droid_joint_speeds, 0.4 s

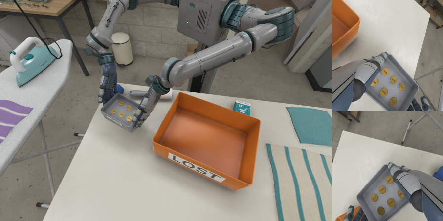R joints 100 16 73 55 -36 -56 112, 698 78 153, -3 95 -32, 51 -26 -82, 27, tips 55 104 74, 27 141 91, 4 151 96, -18 142 92, -40 120 81. L joints 121 41 46 86 118 37 -71, 690 123 153, 37 -87 -33, -34 -46 82, 27, tips 55 -104 74, 27 -141 92, 4 -151 96, -18 -142 92, -40 -120 81. Torso joints 791. Camera 876 474 629, -43 -38 -82, -69 73 2

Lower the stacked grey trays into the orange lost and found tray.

[0.32, -0.09, 0.01, -0.08, 0.20, -0.30, 0.25, 0.88, 0.000, 0.000, 0.000, 0.000, -0.003, 0.004, 0.000, 0.000, 0.000, -0.001, -0.002, 0.003, 0.000, 0.000, 0.000, 0.33, 0.07, 0.08, -0.03, -0.03, 0.46, -0.11, 0.87, 0.000, 0.000, 0.000, 0.000, 0.002, 0.001, 0.001, 0.004, 0.002, 0.000, 0.000, 0.000, 0.000, 0.000, 0.000, -0.001]
